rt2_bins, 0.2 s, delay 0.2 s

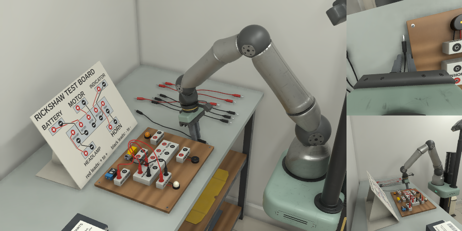R 462 17 15, -21 3 -98, 12 99 0, 14. Camera -100 1265 1048, 39 -73 -56, -89 -46 -2

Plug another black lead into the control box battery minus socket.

0 128 128 128 128 128 128 255
